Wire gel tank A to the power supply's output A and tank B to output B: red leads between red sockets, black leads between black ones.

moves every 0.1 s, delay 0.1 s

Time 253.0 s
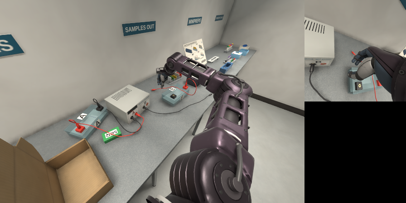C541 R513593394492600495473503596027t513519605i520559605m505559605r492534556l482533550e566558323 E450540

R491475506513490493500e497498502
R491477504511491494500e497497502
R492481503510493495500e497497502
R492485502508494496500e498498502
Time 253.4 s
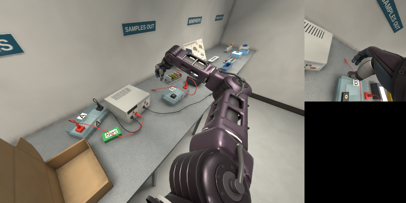C541 R510581398501599514458488590027t513519605i520559605m505559605r492534556l482533550e565557324 E450540

R493489501506495497500e498499502
R495492500504497498500e502465495
Re500499500
Re504468494
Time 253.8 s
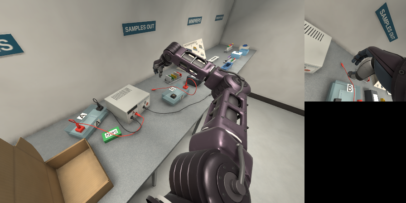C541 R508577399504597522452482586027t513519605i520559605m505559605r492534556l482533550e565556324 E450540

R500503498e504474494
Re503467494
Re504466494
hold
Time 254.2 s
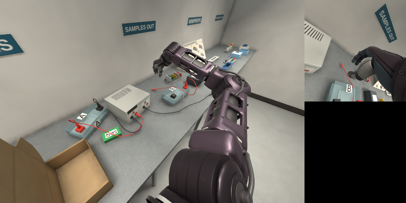C541 R508577399504597523452482586027t513519605i520559605m505559605r492534556l482533550e565556324 E450540

hold
hold
B496496500
B490489501
B483481501
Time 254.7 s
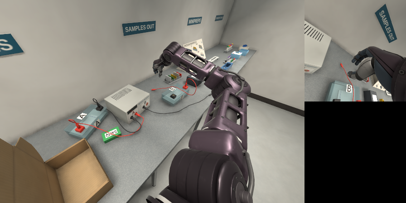C541 R508576399505597523451482586027t513519605i520559605m505559605r492534556l482533550e565556324 E450540

B477474502
B471468502
B465462502
B460457502
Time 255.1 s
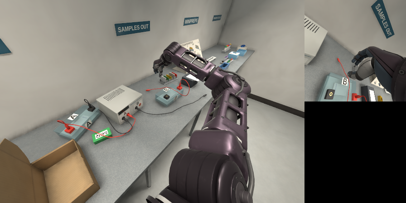C541 R509577400504597523452482586027t513519605i520559605m505559605r492534556l482533550e563556324 E450540

B457453503
B455449503
B452447504
B451447503
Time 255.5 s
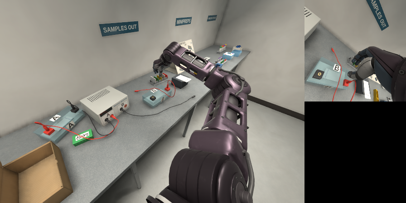C541 R508577400504597523452482586027t513519605i520559605m505559605r492534556l482533550e562556324 E450540

B451447503
B453448503
B455450503
B458453503
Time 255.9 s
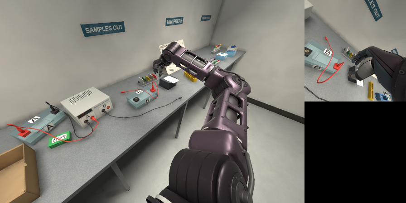C541 R508576399504597523452482586027t513519605i520559605m505559605r492534556l482533550e561556324 E450540

B461457503
B466463503
B472469502
B478475501
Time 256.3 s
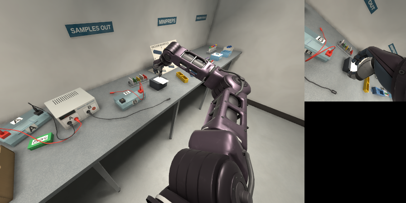C541 R508577399504597523452482586027t513519605i520559605m505559605r492534556l482533550e562556324 E450540

B484482501
B490489501
hold
hold
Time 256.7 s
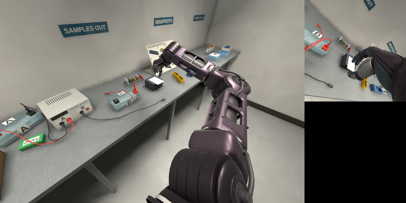C541 R508576399504597523452481585027t513519605i520559605m505559605r492534556l482533550e563556324 E450540

hold
hold
hold
hold
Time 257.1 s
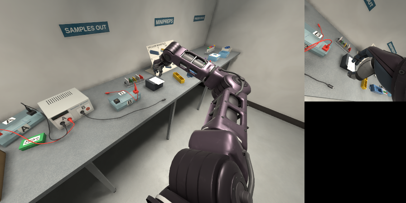C541 R508576399504597523452482586027t513519605i520559605m505559605r492534556l482533550e565556324 E450540

hold
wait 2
R500499500
R500498501
R500496502501500499500
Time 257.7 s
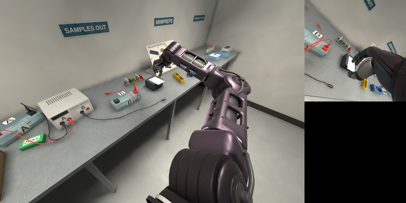C541 R508577399504597523452482586027t513519605i520559605m505559605r492534556l482533550e565556324 E450540

R499494503502499498500
R499492504502499497500
R498491505502498497500
R497491507503498497500
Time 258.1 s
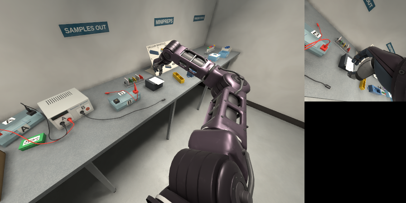C541 R508575401506597525450481585027t513519605i520559605m505559605r492534556l482533550e564554325 E450540

R495491508503498497500e493496505
R494493508503498497500e491498506
R492494508502497497500e490500507
R491496508501496497500e489502508
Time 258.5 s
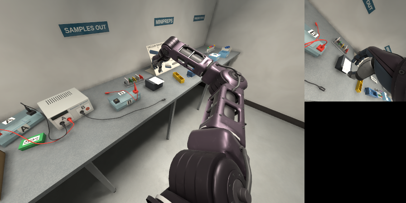C541 R507571404509596528448481583027t513519605i520559605m505559605r492534556l482533550e561552327 E450540

R489500508501496498500e487505509
R489505508500496499500
R489509508499496499500e488508508
R490512508498496499500
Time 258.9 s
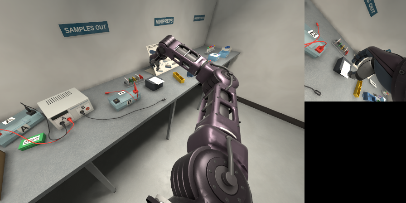C541 R504571408510595529443481580027t513519605i520559605m505559605r492534556l482533550e556553329 E450540

R493518507497496500500
R496523507497497501500
R500528505495498501500
R503532504494499501500
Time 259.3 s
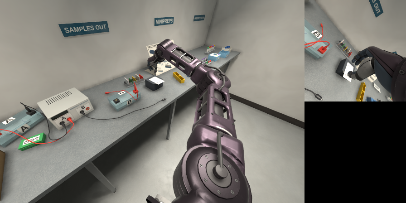C541 R501578411509596526439484578027t513519605i520559605m505559605r492534556l482533550e553555331 E450540

R507534503494500502500
R512537502494501502500
R517538501493502502500
R520538500493502502500
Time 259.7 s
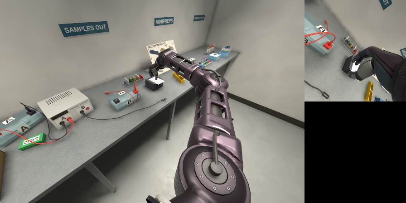C541 R502589412507598520438489578027t513519605i520559605m505559605r492534556l482533550e552558331 E450540

R522536498494503502500
R524534497494503501500
R523530496495503501500
R522527496495503501500
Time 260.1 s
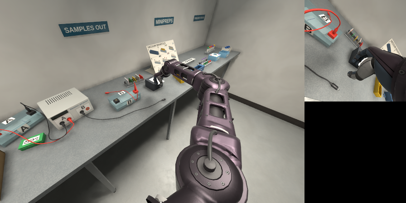C541 R511605412505599510442495581027t513519605i520559605m505559605r492534556l482533550e555560330 E450540

R520523495496503500500
R517518496497503500500
R512512496498502500500
R507507497
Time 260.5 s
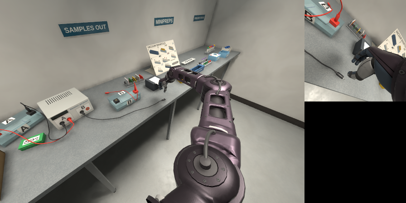C541 R519614411505600504445499583027t513519605i520559605m505559605r492534556l482533550e557562329 E450540

R503503498499501500500
hold
hold
Re494549496
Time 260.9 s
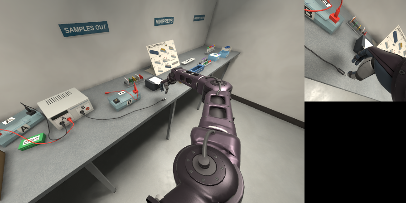C541 R521616410504600503446500584027t513519605i520559605m505559605r492534556l482533550e557562329 E450540

Re481575494
hold
hold
hold
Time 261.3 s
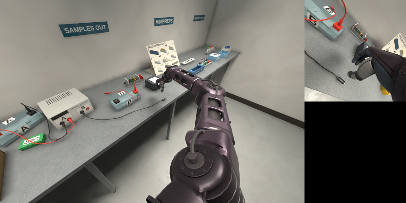C541 R512613411505600505440499580027t513519605i520559605m505559605r492534556l482533550e553568330 E450540

Re501539489
Re495528493
R504498498e486521498
Re481519500
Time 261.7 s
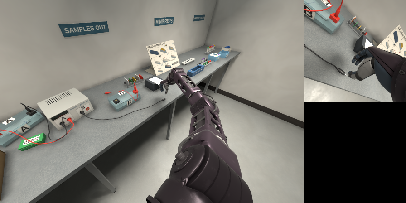C541 R521617410504600502446500584027t513519605i520559605m505559605r492534556l482533550e551583327 E450540

Re479518501
Re478515501
R500499499
hold
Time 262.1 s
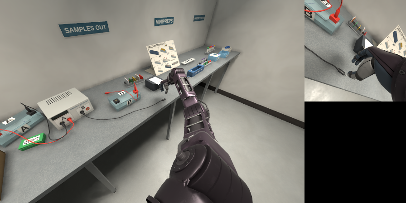C541 R521617410504600503446500584027t513519605i520559605m505559605r492534556l482533550e545590327 E450540

hold
R500497499t500499500i500501500m500501500
R500487500t500498500i500502500m500502500
R499480500e505488503
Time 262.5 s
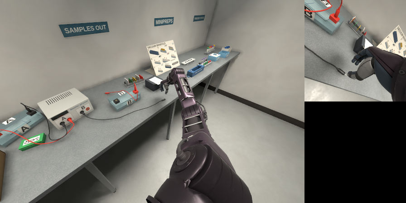C541 R521616410504600503446500584028t513519605i520560605m505560605r492534556l482533550e543591327 E450540

R499496499e510491501
R500521498e513499496
R500540499500499500500e509506494
R500542499
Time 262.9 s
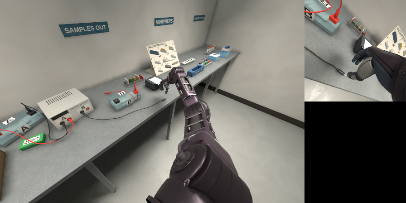C541 R521618410505600503446500584031t513518605i520561605m505561605r492534556l482533550e546588328 E450540

R499528499
R499512498
hold
hold
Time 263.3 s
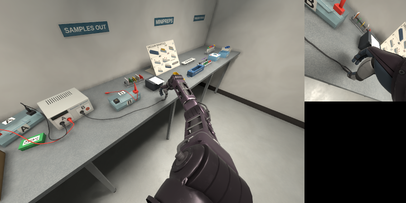C541 R521627410504600503445500584031t513517605i520561605m505561605r492534556l482533550e547591326 E450540

hold
R500508499
R499516499500501500500
R499523498
R499521498
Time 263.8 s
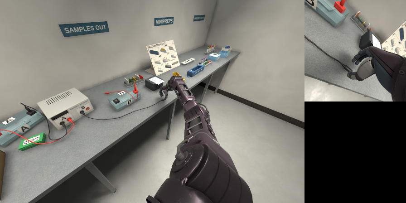C541 R521630410504600503446500584031t513517605i520561605m505561605r492534556l482533550e546592326 E450540

R499514498
hold
hold
R499501497
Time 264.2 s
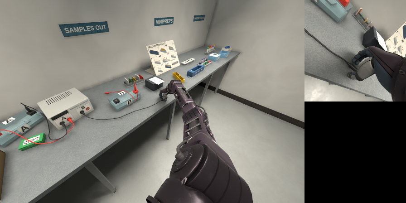C541 R521635410504600503446500584031t513518605i520561605m505561605r492534556l482533550e545594325 E450540

R498501495t500506500i500495500m500495500
R498501495
Rt500506500i500495500m500495500
R499501498t500505500i500494500m500495500
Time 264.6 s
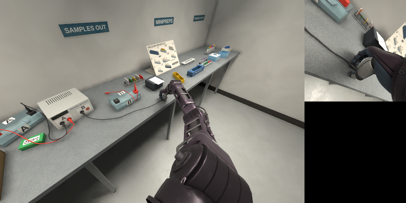C541 R521635409504600503446500584024t512521605i520558605m505558605r492534556l482533550e546595324 E450540

Rt500505500i500494500m500495500
Rt500505500i500494500m500495500
Rt500505500i500493500m500495500
Rt500505500i500493500m500495500
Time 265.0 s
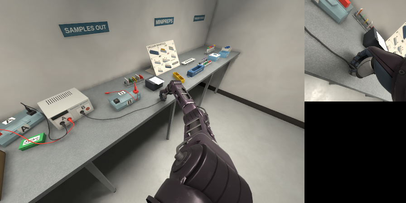C541 R520635409504600503446500584013t512527605i520553606m505552605r492534556l482533550e546595324 E450540

Rt500501499i500495499m500499499
Rt501506498m500498499r500500499
Rt501512496i499495498m500496498r500500498l500500498
Rt502515495i499494497m500495497r500500497l501500498
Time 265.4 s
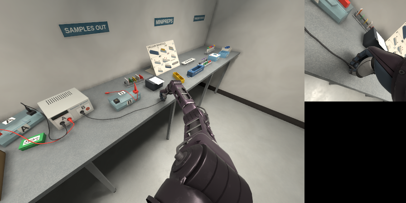C541 R520635409504600503446500584010t512527605i520550606m505550605r492534556l482533550e546595324 E450540

Rl501500498
Rt502513496i498492498m499494498r500500498l501500498
Ri498492498r500500498l500500498
Rr500500498l500500498
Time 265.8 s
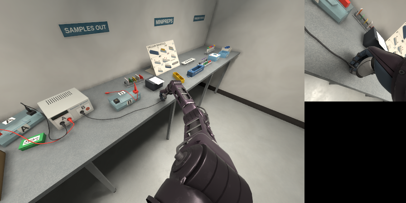C541 R520635409504600503446500584008t512529604i520550606m506550605r492534553l483533547e546595324 E450540

hold
Rm500494497r500500498l500500498
hold
hold
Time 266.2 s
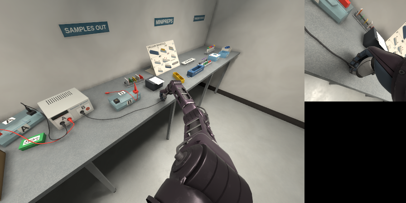C541 R520635409504600503446500584008t512529605i520550606m505550605r492534550l482533545e546595324 E450540

Rr500501498l500501499
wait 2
R500497499
R500492499
R499478499r499501499l500501499
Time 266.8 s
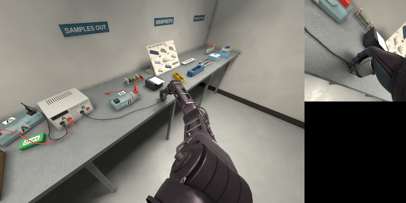C541 R520635409504600503446500584008t512529605i520550606m505550605r492534548l482534544e546595324 E450540

R499465499
R499453499
R498454499e508477507
R494484495e509489501
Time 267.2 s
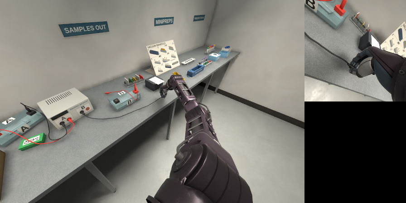C541 R520624409504600503446500584008t512529605i520550606m505549605r491535547l482535543e548591325 E450540

R490518491
R489537489
R491532491
R494518494
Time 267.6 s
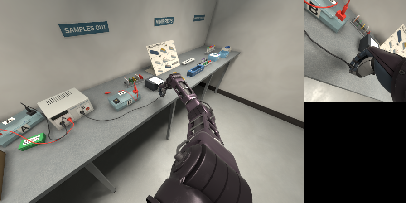C541 R518624407504600503446500584008t512529605i520550606m505549605r491535547l482535543e550591325 E450540

hold
hold
R500500499
hold
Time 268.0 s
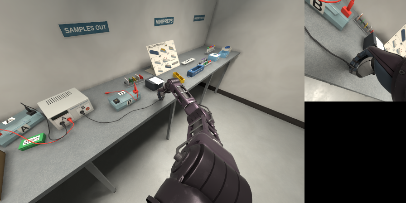C541 R516630406504600503446500584008t512529605i520550606m505549605r491535547l482535543e550593323 E450540

hold
hold
R500487499501502503500
R500474499502505506500
R501456498503508511500
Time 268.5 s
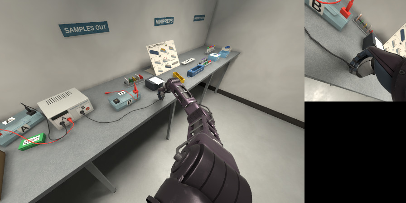C541 R516628406502600503447498585008t512529605i520550606m505549605r491535547l482535543e550593323 E450540

R501446497503510514500
R502441497504512517500
R501446496504512517500
R499464494504512517500
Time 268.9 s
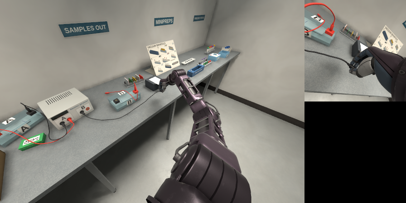C541 R516609406485598509461486591008t512529605i520550606m505549605r491535547l482535543e555590322 E450540

R496483492503512517500
R494507489503512517500
R492523486504512517500
R489531483504513517500
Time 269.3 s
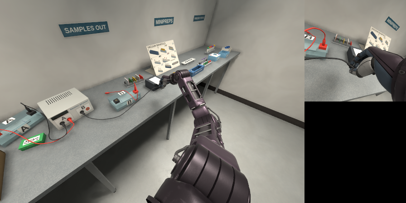C541 R514604403466592517480475595008t512529605i520550606m505549605r491535547l482535543e556596318 E450540

R487530481504513517500
R482521478504513517500
R477512475504512517500
R471501473504512517500
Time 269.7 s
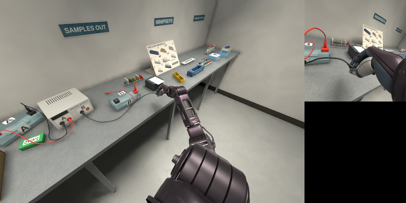C541 R508613396450582529503468595008t512529605i520550606m505549605r491535547l482535543e551613306 E450540

R467494471504512517500
R465489471504512517500
R464489471504512518500
R464489472503512518500
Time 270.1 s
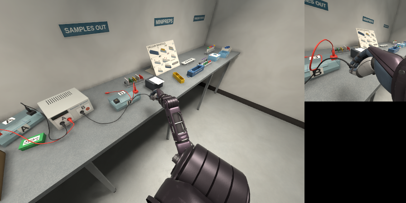C541 R498611387440569540522466591008t512529605i520550606m505549605r491535547l482535543e537626294 E450540

R464490472503512517500e454515467
R463490472504513517500e461510468
R464490474504513517500e465507469
R464490479504512517500e462504473
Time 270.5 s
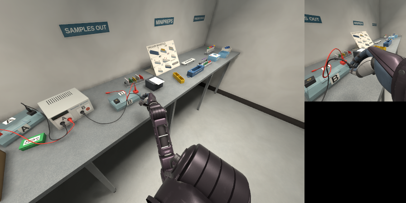C541 R483607377434550555547470583008t512529605i520550606m505549605r491535547l482535543e519633282 E450540

R464489487504512517500e460499479
R465489498504512517500e459495488
R466489508504512517500e459491497
R467488517504512517500e459487506
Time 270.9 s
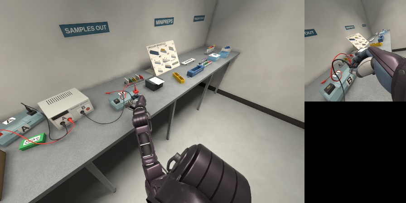C541 R470602374434532568565479573008t512529605i520550606m505549605r491535547l482535543e504633274 E450540

R468489523504513517500e461484513
R470494525504513518500e464482514
R473502524504512517500e471483514
R480511517503510514500e483488511
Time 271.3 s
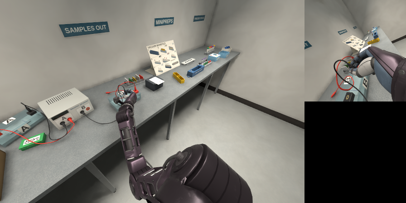C541 R459598383441514580579492560008t512529605i520550606m505549605r491535547l482535543e490627278 E450540

R487515511503508511500e494494509
R495512504e500499505
hold
R500500499
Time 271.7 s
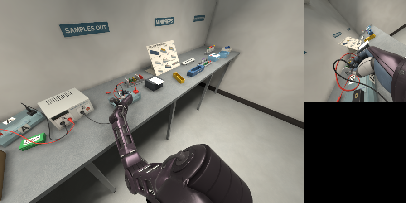C541 R454603387447505585585500553008t512529605i520549606m505549605r491535547l482535543e486624281 E450540

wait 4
R501499499
hold
hold
hold
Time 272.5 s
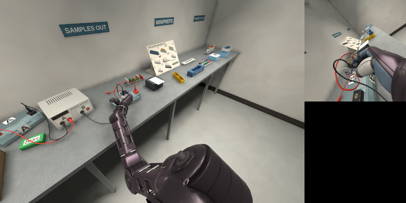C541 R454603387447505585585500553008t512529605i520549606m505549605r491535547l482535543e486624281 E450540

R486502499502500501500e502499507
R472504500505500502500e504497516
R463507500506500502500e505495523
R467509500506500501500e505493524
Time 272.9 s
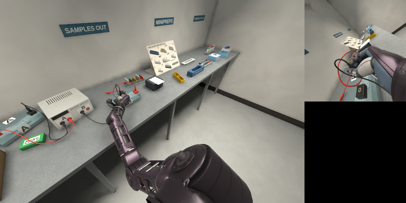C541 R448604387447501585585500553008t512529605i520550606m505549605r491535547l482535543e486624284 E450540

R478511499m500495498r500501500e504495517
R490512499502500500500
R498509499
hold
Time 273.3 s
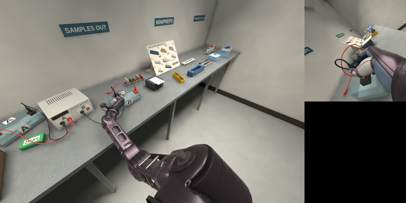C541 R441608388448497585585498552008t512529605i520549606m506549605r491536547l482535543e488622290 E450540

hold
hold
hold
R500500499498496500500
R501501499496493499500
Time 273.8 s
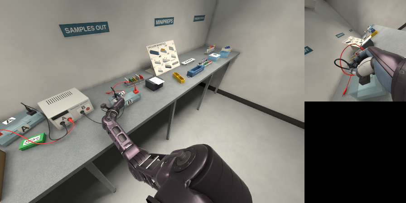C541 R441609388447497585585498553008t512529605i520549606m506550605r491536547l482535543e488622290 E450540

R501503499497493499500
R501503498
R500505499
R500507499
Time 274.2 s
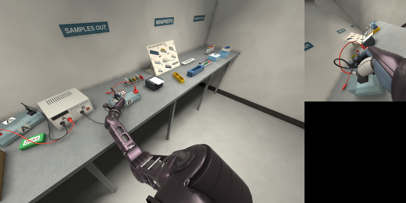C541 R441610387441500581581499559008t512529605i520549606m506550605r491536547l482535543e490623289 E450540

hold
R500503499
hold
hold
hold
